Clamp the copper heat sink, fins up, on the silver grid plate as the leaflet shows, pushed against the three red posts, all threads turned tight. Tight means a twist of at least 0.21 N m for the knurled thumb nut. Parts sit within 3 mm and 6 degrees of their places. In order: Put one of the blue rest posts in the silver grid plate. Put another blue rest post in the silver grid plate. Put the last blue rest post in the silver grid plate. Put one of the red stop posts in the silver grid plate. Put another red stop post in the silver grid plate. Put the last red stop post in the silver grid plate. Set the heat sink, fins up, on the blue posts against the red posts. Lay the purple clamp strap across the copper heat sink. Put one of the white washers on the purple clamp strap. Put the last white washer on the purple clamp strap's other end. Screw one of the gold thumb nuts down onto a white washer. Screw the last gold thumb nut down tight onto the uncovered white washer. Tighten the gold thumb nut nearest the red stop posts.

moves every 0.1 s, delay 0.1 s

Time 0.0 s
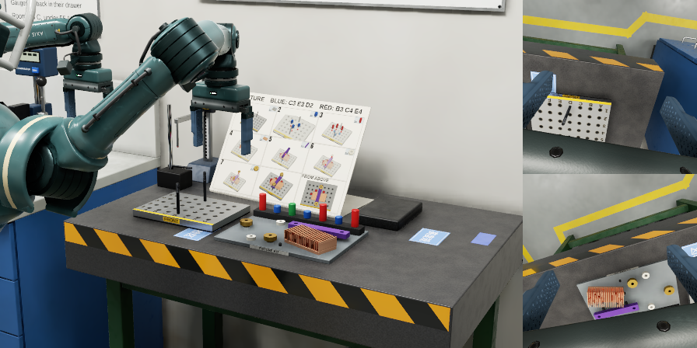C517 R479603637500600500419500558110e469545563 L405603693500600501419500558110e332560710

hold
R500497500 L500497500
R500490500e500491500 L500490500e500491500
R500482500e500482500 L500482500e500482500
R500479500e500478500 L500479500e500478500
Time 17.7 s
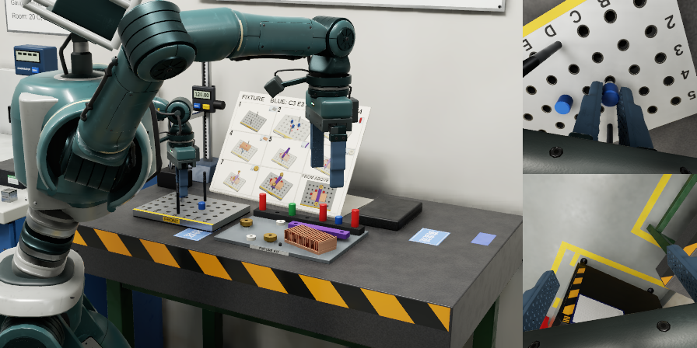C517 R524593555499600500483500599110e464535510 L451659741500600500466500594017e376594739

L500506500
L501506500
L501507500
L500508500
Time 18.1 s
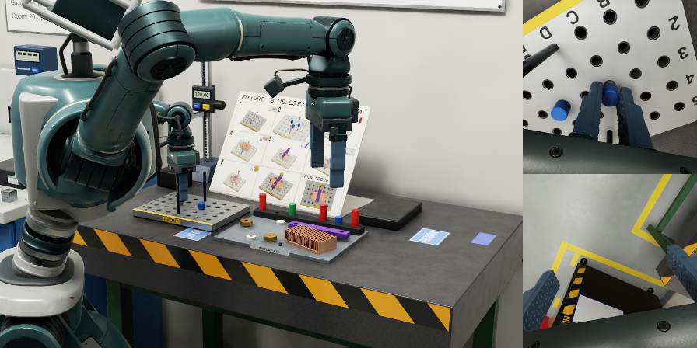C517 R524593555499600500483500599110e464535510 L451662741500600500466500594017e377594739

L500508500
L500505500
hold
hold
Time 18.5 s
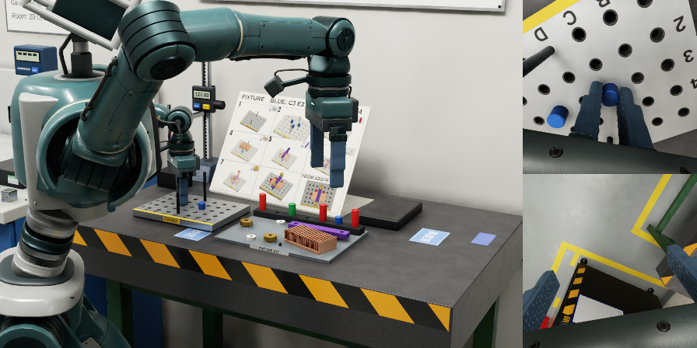C517 R524593555499600500483500599110e464535510 L451664741500600500466500594017e377594739

L500502500500500500510
hold
hold
hold
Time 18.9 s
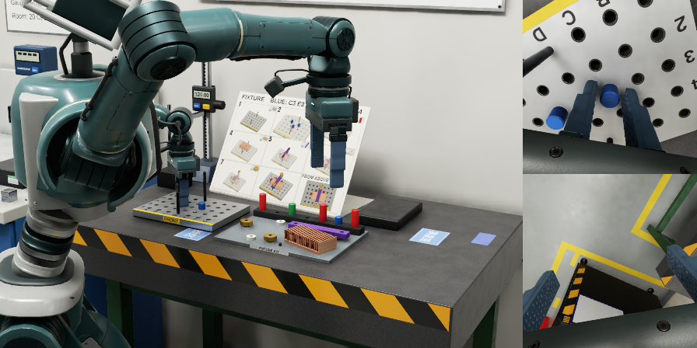C517 R524593555499600500483500599110e464535510 L451665741500600500466500594027e377594739

L500497500
L502486500e499503499
L506474498e501504500
L520469492e518498509
L536472486e535494517
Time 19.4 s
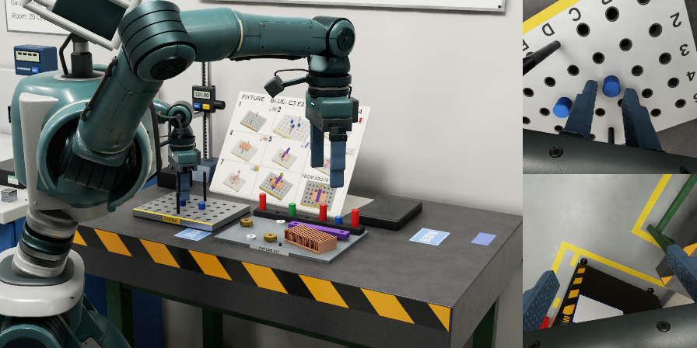C517 R524593555499600500483500599110e464535510 L452659741500600500466500594027e377595739

L547481482500500501500
L551488481
L551493480
L552494480
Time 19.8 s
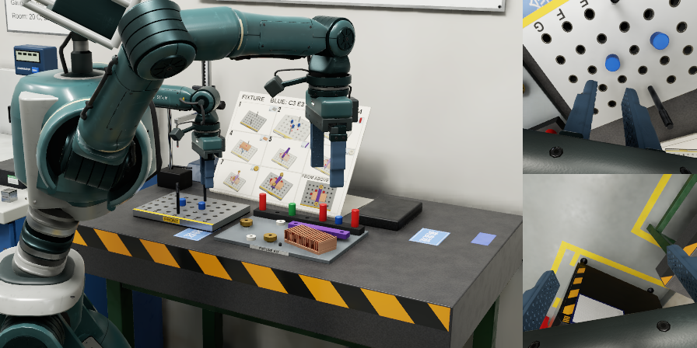C517 R524593555499600500483500599110e464535509 L470650734500600501466499594027e396589747

L552495480
L552495480
L553494480
L552495480
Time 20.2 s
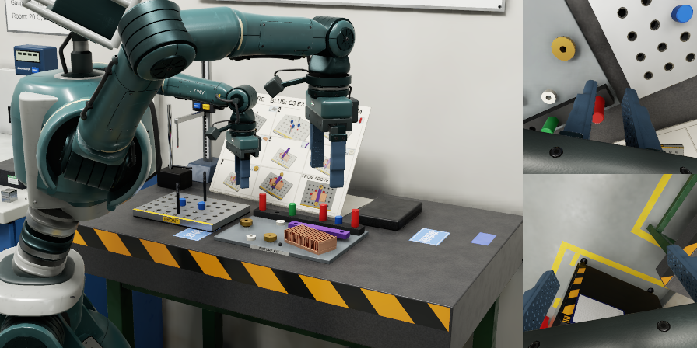C517 R524593555499600500483500599110e464535509 L493648725500600501466499594027e422582748

L552494480
L552495480
L552495480e551492476
L552495480500501500500
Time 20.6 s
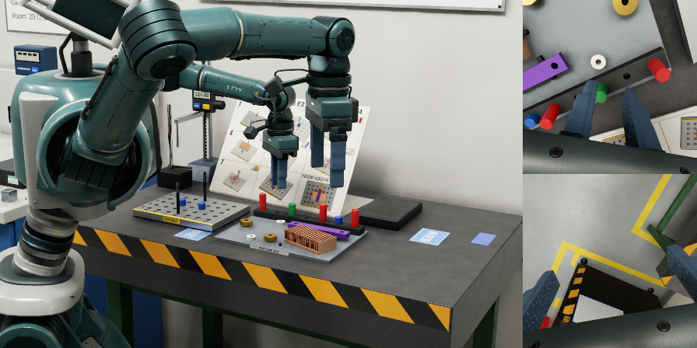C517 R524593555499600500483500599110e464535510 L515645716500600500466500594027e446579741

L553496480
L551500480
L546512483
L538524486
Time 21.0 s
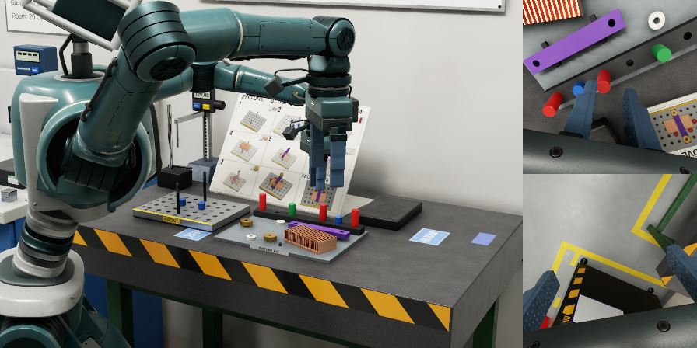C517 R524593555499600500483500599110e464535510 L537644706499600500467499594027e466578727

L522531492
L507529498
L500518502
hold
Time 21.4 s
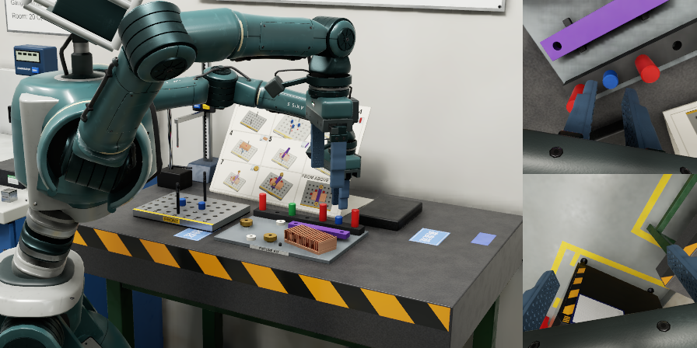C517 R524593555499600500483500599110e464535510 L548655702499600500467499594027e476585717

hold
hold
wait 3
L500500501
hold
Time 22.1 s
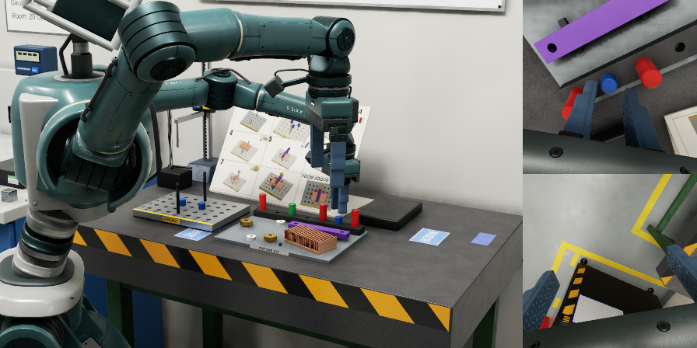C517 R524593555499600500483500599110e464535510 L548657702500600500467499594027e476586718

hold
hold
L499505499
L499510498
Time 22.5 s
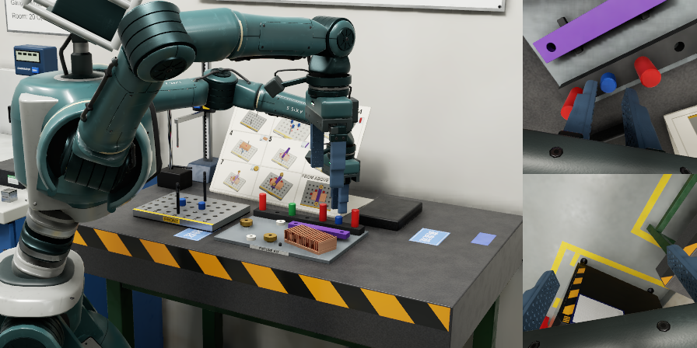C517 R524593555499600500483500599110e464535510 L548657703500600500467499594027e476586718

L500512499
L501511500
L500509500
L500507500
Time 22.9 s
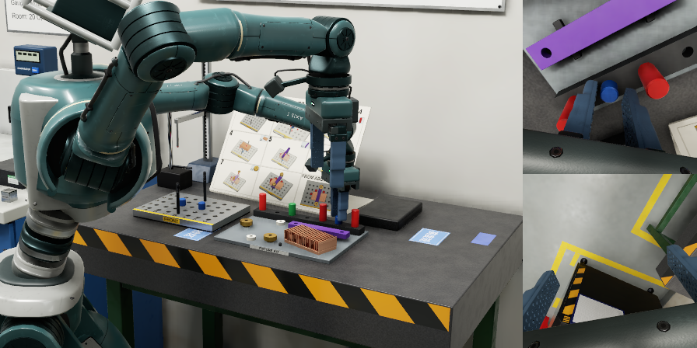C517 R524593555499600500483500599110e464535510 L547662702500600500467499594027e476588717

L500504500
hold
hold
L500500500499500500473
hold
